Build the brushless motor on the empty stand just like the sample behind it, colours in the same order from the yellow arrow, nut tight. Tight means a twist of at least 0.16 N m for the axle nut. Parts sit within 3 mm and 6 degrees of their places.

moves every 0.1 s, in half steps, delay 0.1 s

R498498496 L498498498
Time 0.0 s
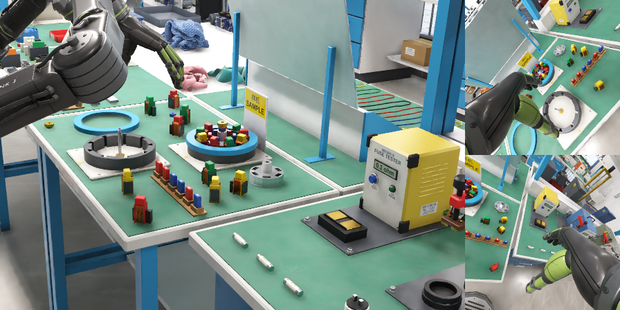C523 R460601580500600500598500519096t515488623i521606624m504606625r487607622l472604602e449572502 L421617666500600499402500482096t515512623i521394624m504394625r487393622l472396602e344614689

hold
R498498498 Li501500500r500511501l500502501
Li502500500m501500500r500542494l502524507
Lm502500500r502564467l506554496
Li502500500r503553448l507562468
Lr502525453l504539454
Lr501504475l501512464
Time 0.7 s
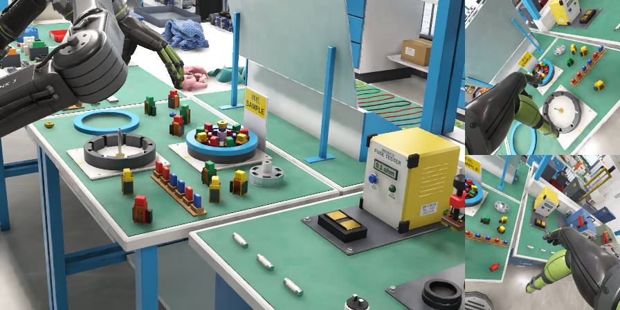C523 R460601580500600500598500519096t515488623i521606624m504606625r487607622l472604602e449572502 L421617666500600499402500482096t515512623i523395624m506394625r489456593l477449599e344614689

Ll501500485
Lr500499497l501500497
Lr500500498l501500498
Ll500500498e510508499
hold
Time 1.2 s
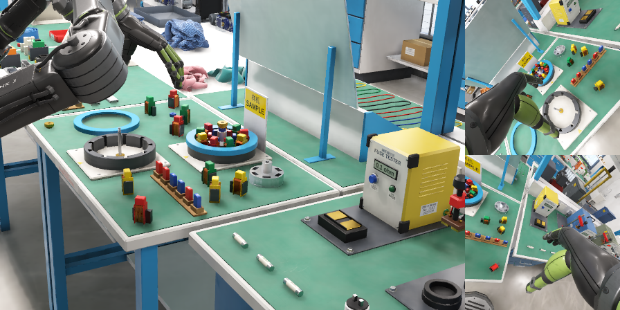C523 R460601580500600500598500519096t515488623i521606624m504606625r487607622l472604602e448572502 L421617666500600499402500482096t515512623i524395624m506394625r490460567l479461563e344614689

Ll500500498e514518501
Le518522500
Le520522500
L498496498e518524500
Le524528500
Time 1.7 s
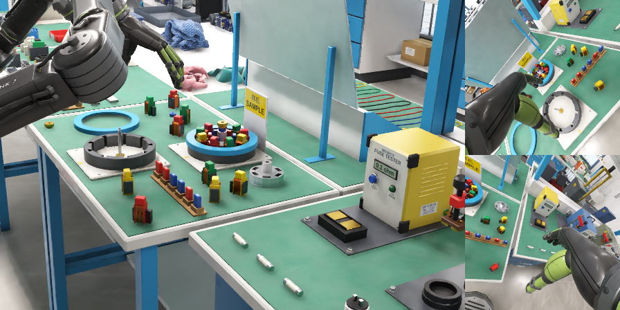C523 R460601580500600500598500519096t515488623i521606624m504606625r487607622l472604602e449572502 L421617666500600499402500482096t515512623i524395624m506394625r490460566l478461560e348618689

L498498498t500499500i500501500m500501500e530528497
R504502483e499496486 L512506495500498500500t500488501i500515501m500512500e530520497
R512510463500502500500e496492460 L535516492500496500500e518498500
R520518442e496500440 L557524490500496500500t500486501i500513500m500512500e505472506
R523522431502502500500 L567528489502494500500t500488500i500511500m500512500e524478504
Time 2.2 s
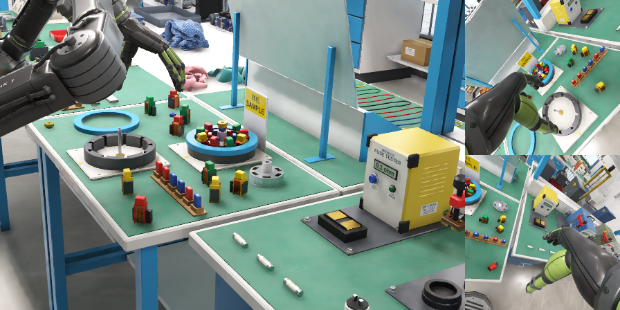C523 R461602577500600499598501519096t515488623i521606624m504606625r487607622l472604602e448571498 L425619665500600499402500481083t515503624i524407626m506403625r490460566l478461560e354622689

R525526425500504500500 L573532491502494500500t500487500i500512500m500512500e554510499
R528528417500504500500 L587536489500494498500t500487500i500512500m500512500e579530490
R527530409500504500500 L595542489500492498500t500489500i500505500m500511500e585538484
R525534403500504500500 L597544486500492498500t500497500i500504500m500505500
R520534402500504500500 L595544487502492500500t500498500m500505500
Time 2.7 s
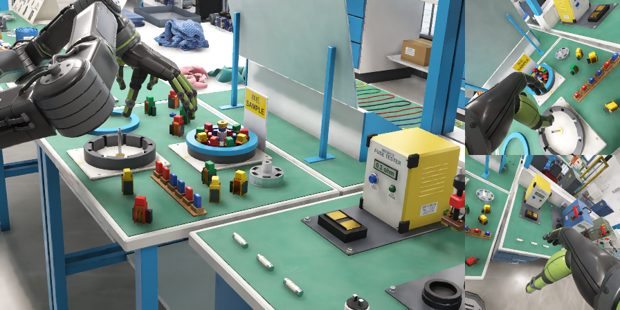C523 R469610556500600500599500516096t515488623i521606624m504606625r487607622l472604602e446578477 L447628662499600499403499476049t515485624i524423625m506420625r490460566l478461560e369624687

R516532402500504500500 L595544489502492500500t500499500m500501500
R514532400500504500500 L595544489502492498500t501489498i499506499m500506498r500499498l501500498
R510532401500504500500 L595546489502492498500t500496500i500503500m500502500r500499500l500500499
R508532401500504500500 L595546489500492498500t501489498i499506499m500506499r500499498l500500498
R504534401500504500500 L596546490500492498500t499504501i500497501m501498501r500500501l500500501
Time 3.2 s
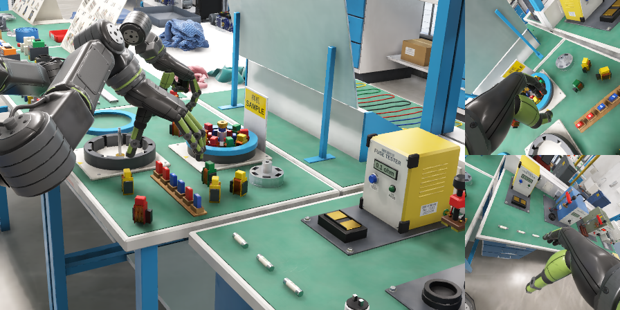C523 R473619530500600500599500512096t515488623i521606624m504606625r487607622l472604602e436590453 L473640659499600500405499469035t516477624i523428625m506427624r490460565l479461559e391632678

R502534399498504500500 L596546490502492498500i500497500
R498532400498504500500 L596544490502492498500
R494532400500504500500 L596544490500492498500
R490532400500504498500 L596546490500492498500
R488534401500504498500 L596548490502492498500
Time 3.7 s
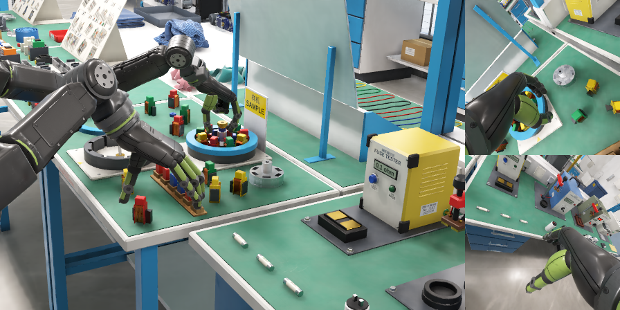C523 R474629503500600500600500508096t515488623i521606624m504606625r487607622l472604602e416600434 L500652655499600500407499462041t515481624i523425625m507425625r490460566l479461560e409634664

R485532407500504500500 L590546493502492498500
R483528413500506500500 L584544494500492498500
R485524427 L570540495500494496500
R486518445 L552536497500496496500
R491508471 L526524501500496498500
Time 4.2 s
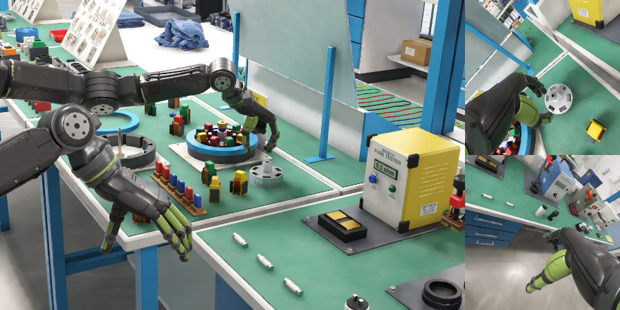C523 R470637479500600500600500504096t515488623i521606624m504606625r487607622l472604602e391606425 L524664652499600500410499457041t515481624i523425625m507425625r490460566l479461560e426626644

R495500490500502500500
L498504504
hold
hold
hold
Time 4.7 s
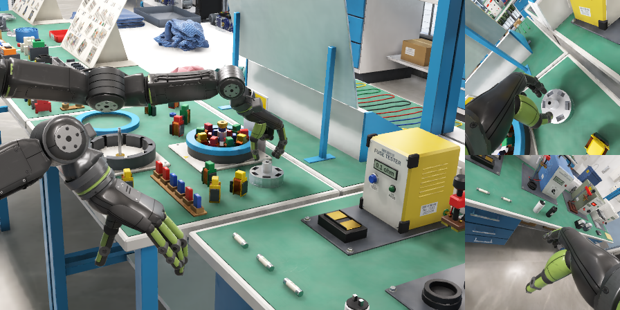C523 R469639475500600500600500504096t515488623i521606624m504606625r487607622l472604602e387606425 L528667652500600500411500455041t515481624i523425625m507425625r490460566l479461560e429623639

hold
R496496502 L496498500
L494496503
hold
R496496502
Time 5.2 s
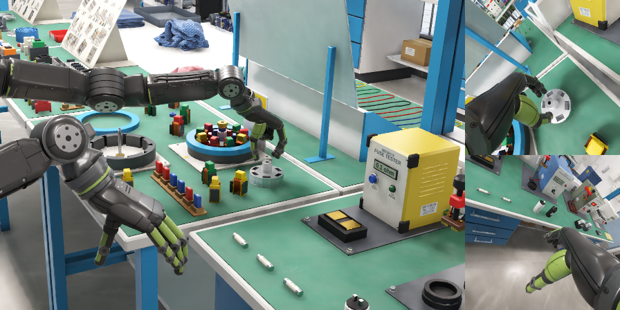C523 R469639475500600500600500504096t515488623i521606624m504606625r487607622l472604602e387606425 L527667652500600500411500455041t515481624i523425625m507425625r490460566l479461560e429624639

hold
hold
L500510496500500498500
L503520494
L504524496
L500520500
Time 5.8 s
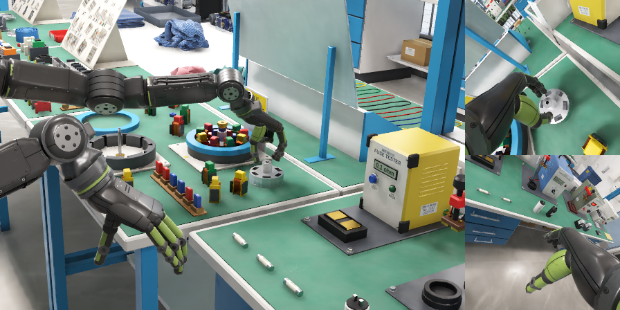C523 R469638475500600500600500504096t515488623i521606624m504606625r487607622l472604602e387606425 L528669651500600500411500455041t515481624i523425625m507425625r490460566l479461560e429624639

L496514502
hold
hold
hold
Lt500494500i500504500m500505500
hold
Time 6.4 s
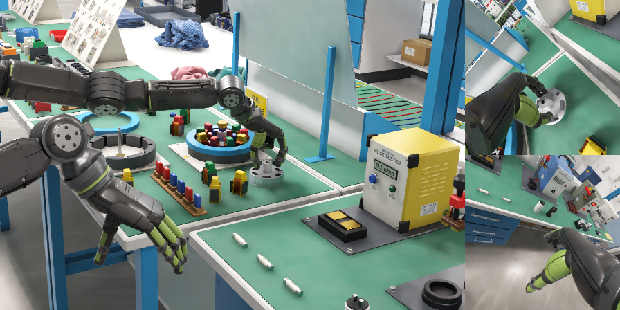C523 R469638475500600500600500504096t515488623i521606624m504606625r487607622l472604602e387606425 L528672651500600500411500455041t515481624i523425625m507425625r490460566l479461560e429625637

Lt500494500i500504500m500505500
Lt500495500i500504500m500505500
Lt500496500i500504500m500505500
Lt500496500i500504500m500505500
Lt500495500i500504500m500505500
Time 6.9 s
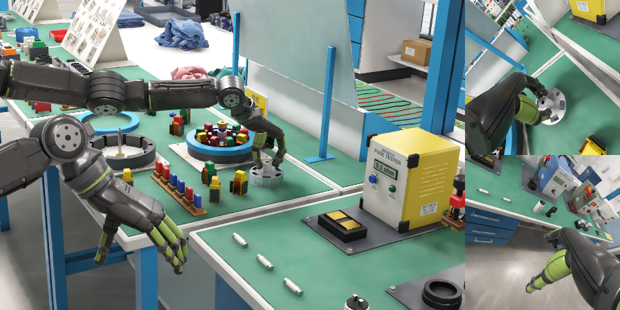C523 R469638475500600500600500504096t515488623i521606624m504606625r487607622l472604602e387606425 L528672651500600500411500455026t515473625i523431625m507433625r490460566l479461560e429625637

Lt500500499i500504500m500505500
Lt500501500i500504501m499500500
Li500504500
Lt500499500i501500500m500502499
Lt501491498i500503498m500506498r500500499l500500499
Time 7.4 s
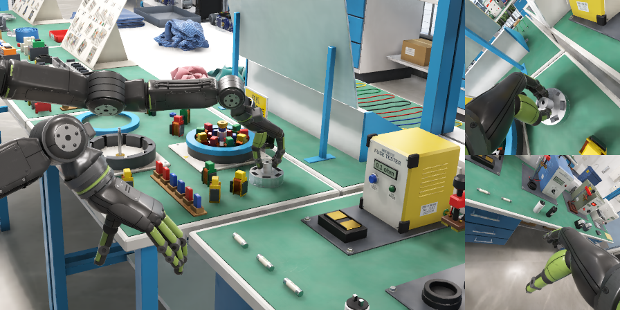C523 R469638475500600500600500504096t515488623i521606624m504606625r487607622l472604602e387606425 L528672651500600500411500455022t515473625i524436626m506435626r490460566l479461560e429625637

Lt501487496i499505498m500508497r500500497l501500497
L498496500t501489497
L498490500t501488497i499505499m500508498r500500497
L496480502t501486496i499506498m500508497r500500497l501500498
L486462505500506498500t501485496i499507498m500509497l501500498
L471448509500512498500t501483495m499510496r500500497l500500498
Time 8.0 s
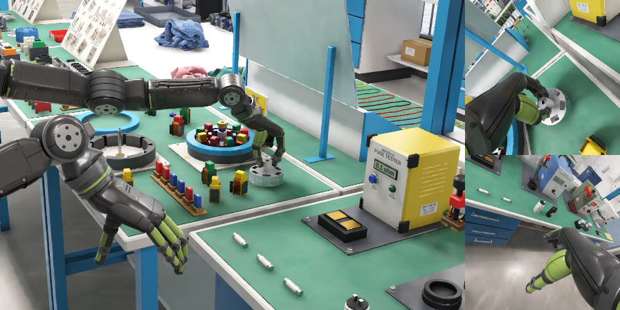C523 R469638475500600500600500504096t515488623i521606624m504606625r487607622l472604602e387606425 L528670651500600500410500456019t515471624i524437625m507437626r490460562l479461556e429625638

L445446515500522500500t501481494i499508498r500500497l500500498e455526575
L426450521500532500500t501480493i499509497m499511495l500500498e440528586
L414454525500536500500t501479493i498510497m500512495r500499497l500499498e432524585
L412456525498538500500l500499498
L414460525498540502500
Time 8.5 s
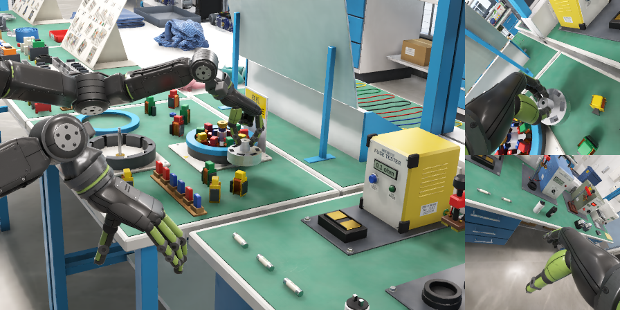C523 R469638475500600500600500504096t515488623i521606624m504606625r487607622l472604602e387606425 L511658656501600501402502479017t515470624i524438625m506437626r490459558l479460553e416632658

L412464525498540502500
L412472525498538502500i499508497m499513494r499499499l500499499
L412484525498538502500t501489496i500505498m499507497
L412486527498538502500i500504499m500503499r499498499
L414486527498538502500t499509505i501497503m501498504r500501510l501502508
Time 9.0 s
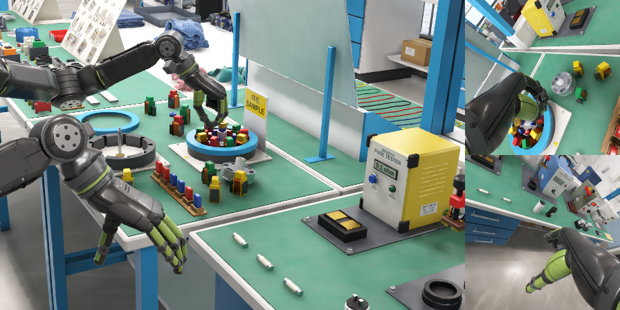C523 R469638475500600500600500504096t515488623i521606624m504606625r487607622l472604602e387606425 L488651663501600501401501515000t516454619i523445623m505447621r490458556l478459551e397634673

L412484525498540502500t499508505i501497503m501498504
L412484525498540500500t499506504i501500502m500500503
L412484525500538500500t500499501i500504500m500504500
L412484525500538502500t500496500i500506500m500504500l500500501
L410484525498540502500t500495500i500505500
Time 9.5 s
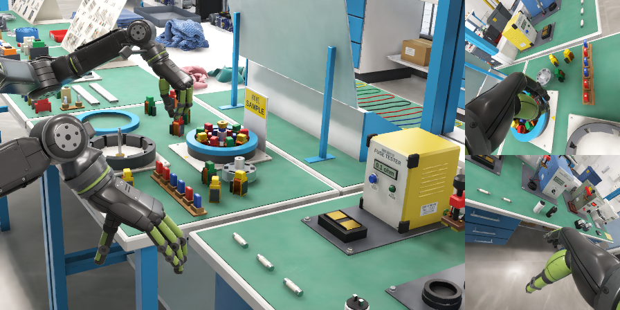C523 R469638475500600500600500504096t515488623i521606624m504606625r487607622l472604602e388606425 L463647671501600501414500552000t515460624i524446626m506449625r490459566l479461559e376631684

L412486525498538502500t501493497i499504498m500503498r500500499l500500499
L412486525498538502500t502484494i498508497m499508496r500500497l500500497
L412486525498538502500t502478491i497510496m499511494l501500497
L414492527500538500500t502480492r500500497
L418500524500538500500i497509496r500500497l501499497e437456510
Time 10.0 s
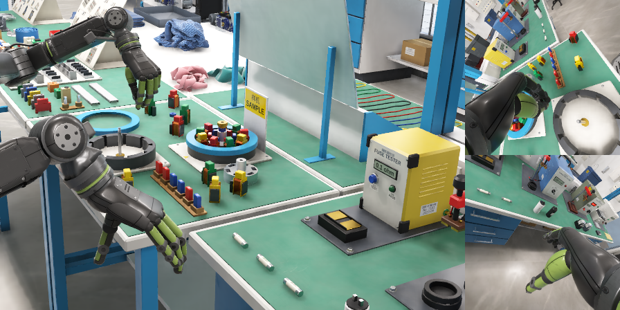C523 R469638475500600500600500504096t515488623i521606624m504606625r487607622l472604602e387606425 L442644677501600501435500576000t516456623i524449625m507450625r490459563l479461557e362625688

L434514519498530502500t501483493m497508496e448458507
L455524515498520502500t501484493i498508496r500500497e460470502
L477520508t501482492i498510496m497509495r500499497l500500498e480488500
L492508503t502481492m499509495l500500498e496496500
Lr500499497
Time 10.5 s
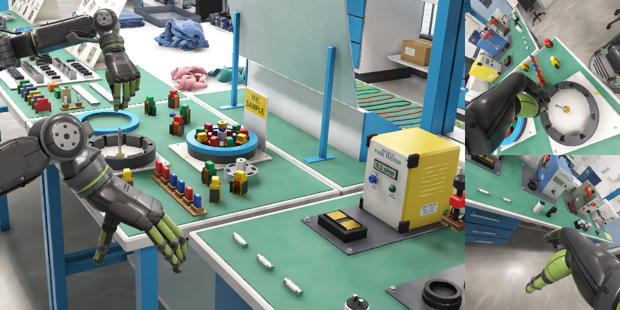C523 R469638475500600500600500504096t515488623i521606624m504606625r487607622l472604602e388606425 L429648681501600500451501587000t515455623i524449625m505451625r490459559l479460553e350617690

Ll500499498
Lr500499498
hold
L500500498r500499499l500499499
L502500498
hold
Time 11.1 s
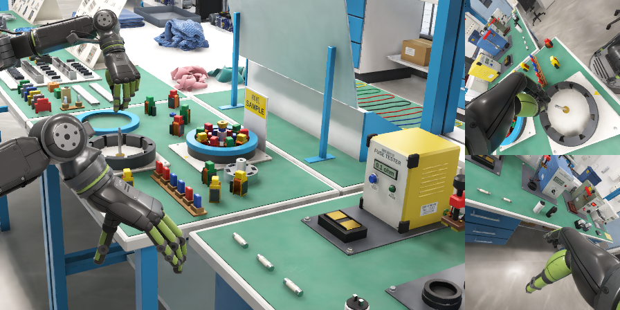C523 R469638475500600500600500504096t515488623i521606624m504606625r487607622l472604602e388606425 L429648681501600500451500587000t515454623i524449625m505451625r490458556l478459551e350617690

hold
hold
L521502492500496500500t502486493i497507496m501507496l500500501
L547508485500488500500t501501498i500496499m501495499r500500503l501501503
L572512477500482500500t500520501i500482500m501482501r500501504l501502507
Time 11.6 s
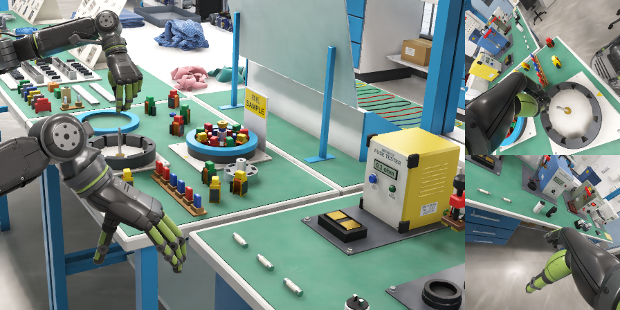C523 R468638475500600500600500504096t515488623i521606624m504606625r487607622l472604602e388606425 L433649680501600500449501586000t515454623i524449625m506451625r490457556l478458551e352619689

L590514471500476500500t499527502i501479501m500478501r500502506l500502505
L597514468502474500500i500481501m500479501r500501503l500501503
L597516466502474500500r500500502l500500502
L595516466500474498500t500505500r500500502
L593516469500474498500
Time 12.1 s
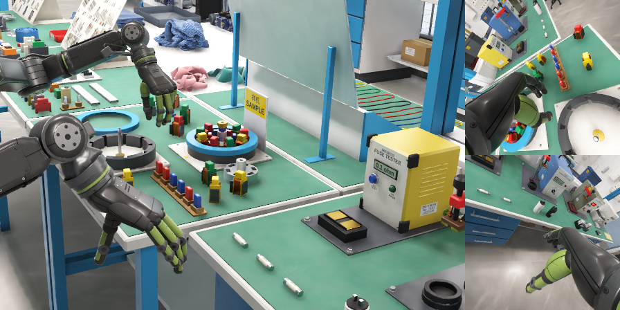C523 R469638475500600500600500504096t515488623i521606624m504606625r487607622l472604602e388606425 L457653671500600500432500573040t515481625i524426626m506425625r490459562l478460557e372631685

L594516471502472498500r500500502l500500502
L594516471502472498500r500500502
L594516471500474498500
L596518470500474498500
L596518470502472500500r500501501
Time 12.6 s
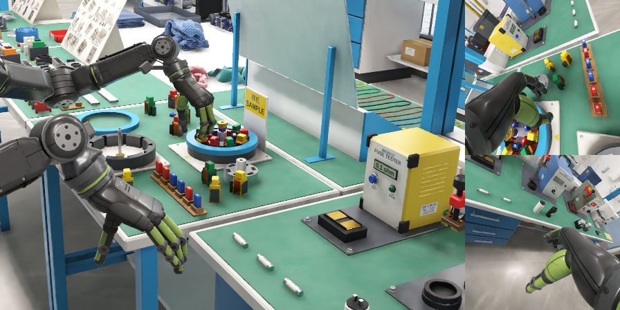C523 R469638475500600500600500504096t515488623i521606624m504606625r487607622l472604602e388606425 L483657663500600500416500554042t515482625i524425626m506425625r490459565l478460559e392635676

L594518471502472500500
L592520471502474498500
L584522474500476498500
L562526480500480498500
L541530488502486498500
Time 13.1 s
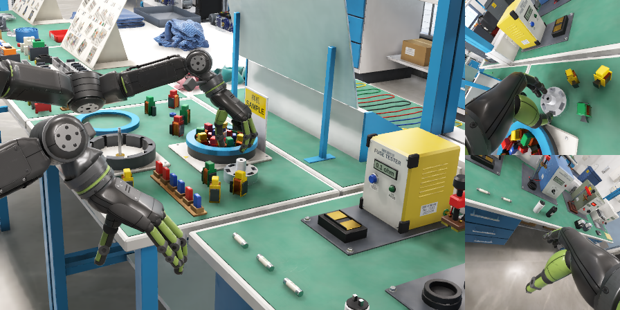C523 R469638475500600500600500504096t515488623i521606624m504606625r487607622l472604602e387606425 L507662654499600500406499533042t515482625i524425626m506425625r490460566l478460560e412633662

L518522496
hold
hold
hold
hold
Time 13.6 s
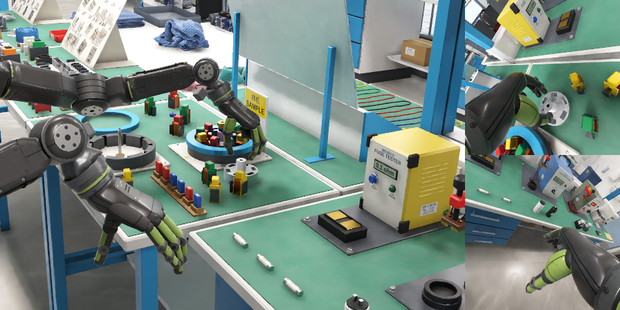C523 R469638475500600500600500504096t515488623i521606624m504606625r487607622l472604602e387606425 L511666653500600501404500529042t515482625i524425626m506425625r490460566l478460559e415633658

hold
L498498502
hold
L498498502
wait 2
L498508504498500498500
L497520506
L496528504
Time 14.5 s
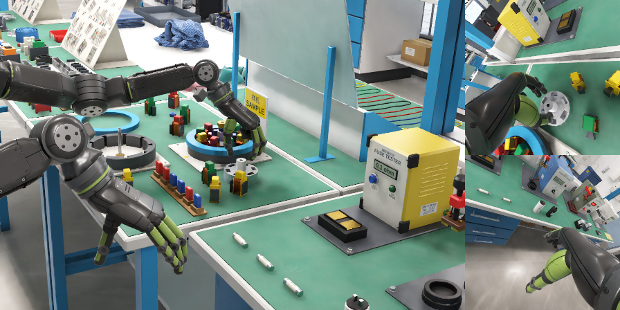C523 R469638475500600500600500504096t515488623i521606624m504606625r487607622l472604602e387606425 L512667653501600500404501529042t515482625i524425626m506425625r490460566l478460559e415633658

L498526502
L498516500
hold
hold
L498498502
hold
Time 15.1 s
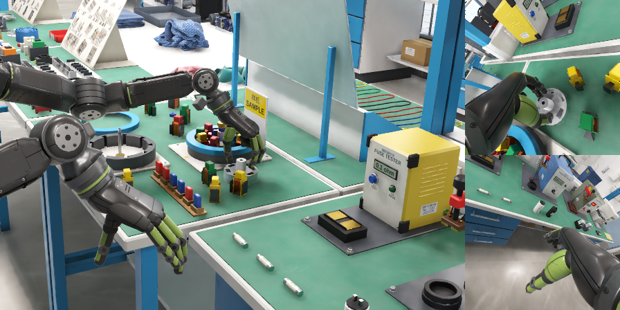C523 R469638475500600500600500504096t515488623i521606624m504606625r487607622l472604602e387606425 L512672654501600500404501529042t515482625i524425626m506425625r490460566l478460559e415635657

Lt500494500i500506500m500505501
Lm500505501
Lt500494500i500506500m500505500
Lt500495500i500507500m500506500
Lt500495500i500506500m500506500
Lt500495500i500507500m500506500
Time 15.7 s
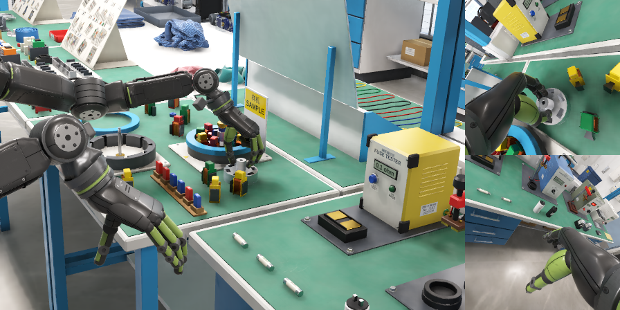C523 R469638475500600500600500504096t515488623i521606624m504606625r487607622l472604602e387606425 L512672654501600500404501529029t515475625i524432626m506431626r490460566l478460559e415635657

Lt500494500i500507500m500506500
Lt500499499i499502499m500506499
Lt500500499i499501499m500503499
Lt501489497i499507498m500504498r500500499l501500499
Lt502481495i499510497m500506497r500500497l501500497
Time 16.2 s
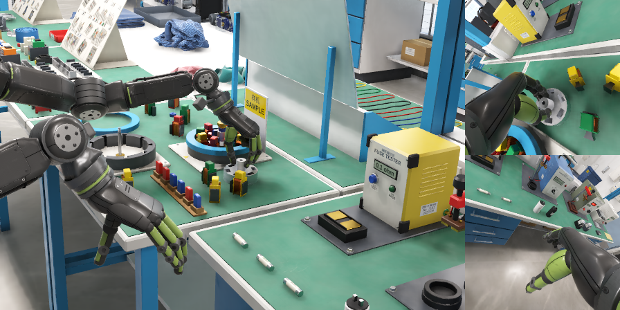C523 R469638475500600500600500504096t515488623i521606624m504606625r487607622l472604602e387606425 L512672654501600500404501529021t515473625i524437626m506438626r490460566l478460559e415635657

Lt502481495
Lm500506497r500500497
L498496500i498510497r500500497l500500498
L498490500l500500498
L496480500r500500497l501499498
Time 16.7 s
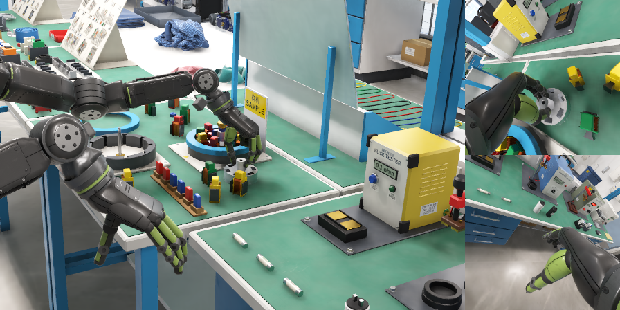C523 R469638475500600500600500504096t515488623i521606624m504606625r487607622l472604602e387606425 L512672654501600500404501529018t515471624i525438626m506438625r491460562l479460556e415635657

L490460503t502482495m500507497r500500497l501499498
L477440506500502500500t502480494i497511496m500508497l500499498
L453422515500504500500t502478493i497513496m499509496r500499497l500500498
L430418521500506500500t503477492l500500498e453486555
L412430527498508500500l500499498
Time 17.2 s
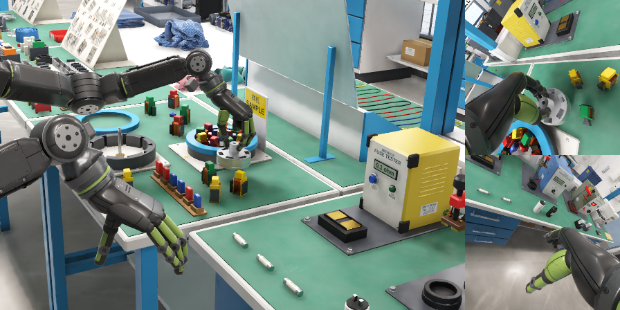C523 R469638475500600500600500504096t515488623i521606624m504606625r487607622l472604602e387606425 L505659656501600500405501531018t514471624i524438626m506438625r491460558l479459553e411633662

L402448530498508500500r499499499
L397464532498510500500
L393474533498510500500
L391478533498510502500t503478493i497515495r500498499
L391478533500510502500
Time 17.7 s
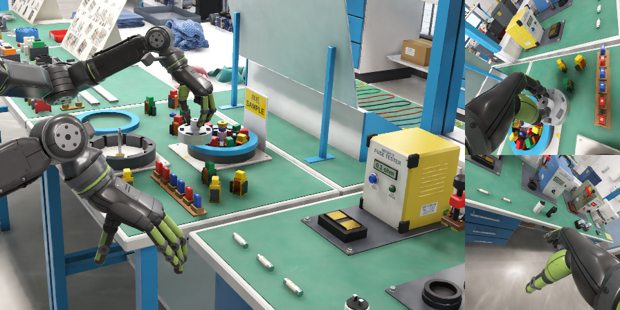C523 R469638475500600500600500504096t515488623i521606624m504606625r487607622l472604602e387606425 L478649665502600500408501539017t514470624i525438626m505438625r490459556l478458551e391633678

L391478535500510500500
L391478535498510500500
L395480533498510502500
L400480530498508502500e384422524
L418482524500508500500e389384517
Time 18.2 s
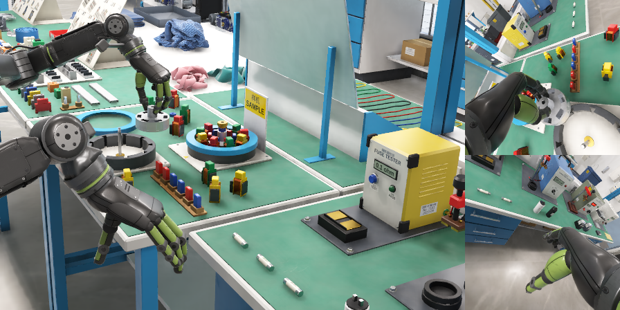C523 R469638475500600500600500504096t515488623i521606624m504606625r487607622l472604602e388606425 L450645674501600500412501547017t514470624i524438626m505438625r490457556l478458551e363626688

L439486518500508500500e412350503
L451492513500506500500e437350488
L455494515
L455502516500502500500
L459518516
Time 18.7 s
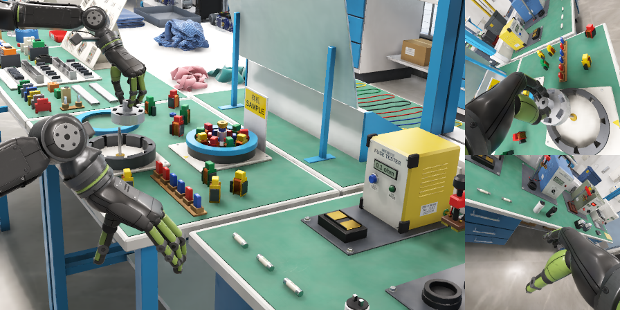C523 R469638475500600500600500504096t515488623i521606624m504606625r487607622l472604602e387606425 L434644679501600500414501551017t514470624i524438626m505438625r490457556l478458551e341593688

L469522511
L484512506
hold
hold
hold
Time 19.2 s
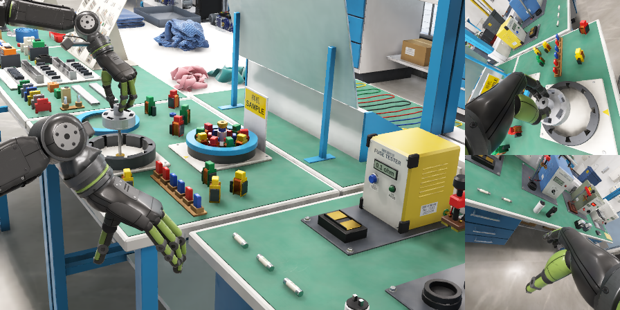C523 R469638475500600500600500504096t515488623i521606624m504606625r487607622l472604602e387606425 L429648681500600499414501552017t514470624i524438626m505438625r490457556l478458551e337587686

hold
L502496498
L504496496
hold
hold
hold
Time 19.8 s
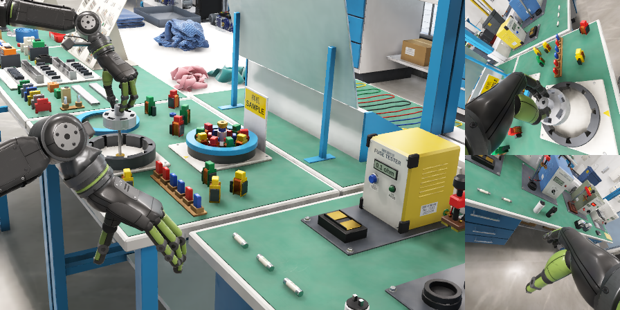C523 R469638475500600500600500504096t515488623i521606624m504606625r487607622l472604602e387606425 L430648680500600500414500552017t514470624i524438626m505438625r490457556l478458551e337588686

L498496498496498498500
L498496496492496499500
L500500498494496499500
L500506498
L500514498
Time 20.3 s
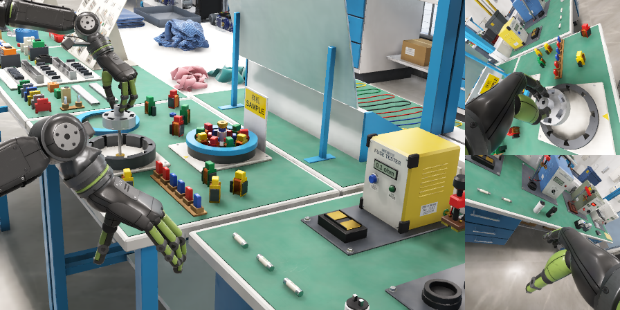C523 R469638475500600500600500504096t515488623i521606624m504606625r487607622l472604602e387606425 L430648680501600496413503550017t514470624i524438626m505438625r490457556l478458551e337588686

L500518498
L500530500
L500540500
L502548500
L502550498
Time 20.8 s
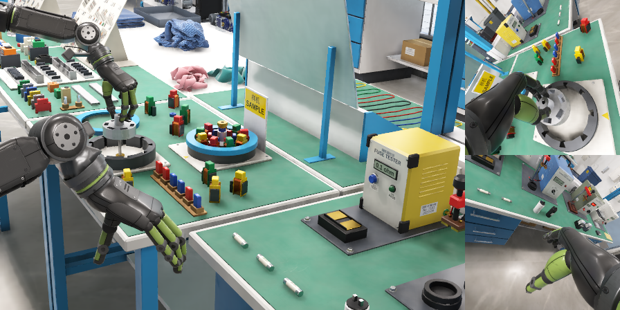C523 R469638475500600500600500504096t515488623i521606624m504606625r487607622l472604602e387606425 L430656680501600495413503550017t514470624i524438626m505438625r490457556l478458551e338590687

L500546498
L502538498
L502528498i497515494m501508497
L502518498
L502508498
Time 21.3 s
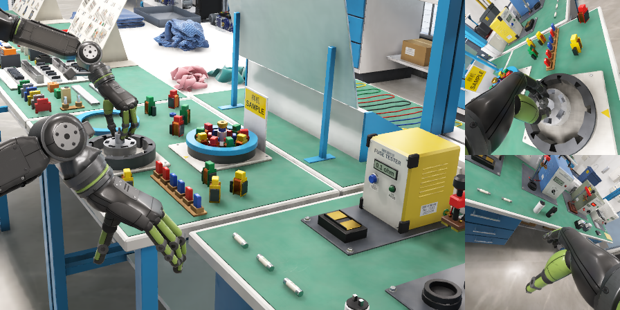C523 R469638475500600500600500504096t515488623i521606624m504606625r487607622l472604602e388606425 L430668680501600495413503550017t514471625i524439626m505439625r490457556l478458551e340595688

hold
hold
L500498500t503482495i498511496m500505498
Lt501494499i499504499m500502500
Lt500501500i500499500m500499500
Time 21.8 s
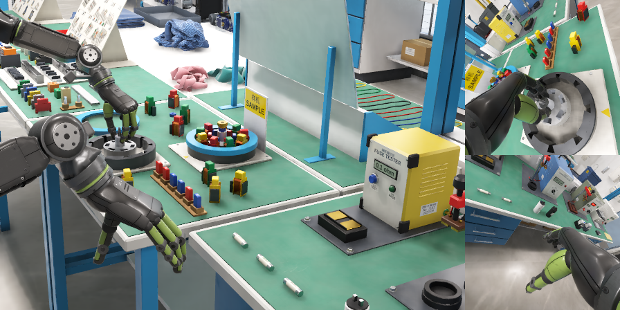C523 R469638475500600500600500504096t515488623i521606624m504606625r487607622l472604602e387606425 L430669680501600495413504550018t514471625i525439626m506438625r490457556l478458551e340595688

Lt500503500i500497500m500497500
Lt500505500i500495500m500495500
L500500498t500508499i500489499m500490499r500502504l500502504
Lt501505499i499491499m500492500r500501504l500501503
Lt501502499i499495499m500495500r500502507l501502506
L500498500t501499500
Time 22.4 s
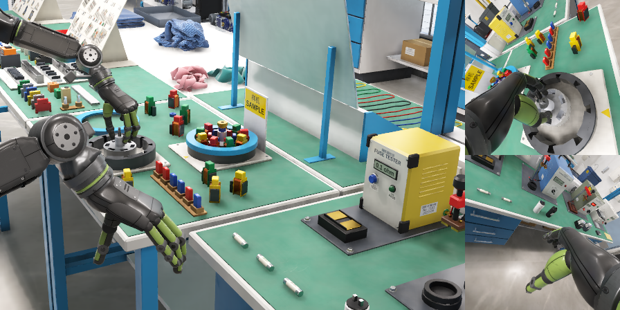C523 R469638475500600500600500504096t515488623i521606624m504606625r487607622l472604602e387606425 L430669679501600495413504550035t514479624i525429625m506429625r490459559l478460554e340595688

L500496500r500500504l500500503
L498492500r500500502l500500502
L498486500r500500502l500500502
L498478500
L500466500r500500502
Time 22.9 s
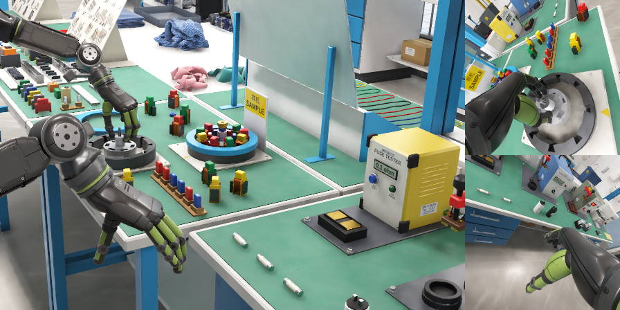C523 R469638475500600500600500504096t515488623i521606624m504606625r487607622l472604602e387606425 L430668680501600495413503550035t515478624i524428625m506428625r490459564l479461558e340594688

L500454500
L500436498e493474493
L502418498e491470491
L500412498
L500416498
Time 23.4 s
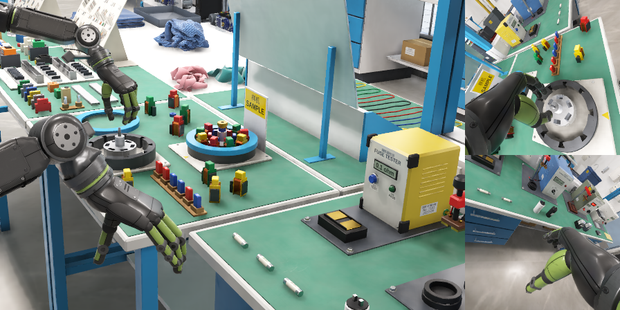C523 R469638475500600500600500504096t515488623i521606624m504606625r487607622l472604602e388606425 L430654680501600496413503550035t515478624i524428625m506428625r490459566l479461559e337589686

L500434500
L502452500
L502474500
hold
hold
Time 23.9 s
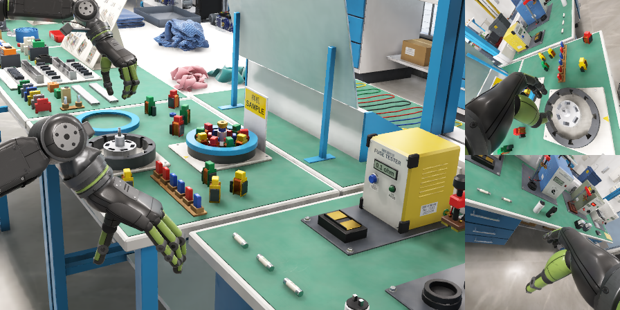C523 R469638475500600500600500504096t515488623i521606624m504606625r487607622l472604602e388606425 L430638680501600496413503550035t515478624i524428625m506428625r490459566l479461559e336586685

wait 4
L500500500
hold
hold
L500498500
hold
L502500500
L504504498498500500500
L510508495494502499500e505524508
